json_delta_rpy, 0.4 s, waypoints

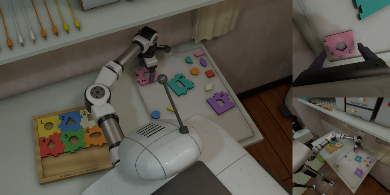R 738 -400 49, 1 0 -100, -96 28 -1, 100. Base. Camera -118 264 1426, 45 -34 -83, -60 -80 1

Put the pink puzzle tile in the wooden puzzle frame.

{"arm": {"position": {"x": 0.4, "y": 0.8, "z": -27.9}, "rotation": {"roll": -0.5, "pitch": 0.5, "yaw": 0.0}}, "base": {"forward": -0.1, "left": 0.0, "turn_left": 0.0}}
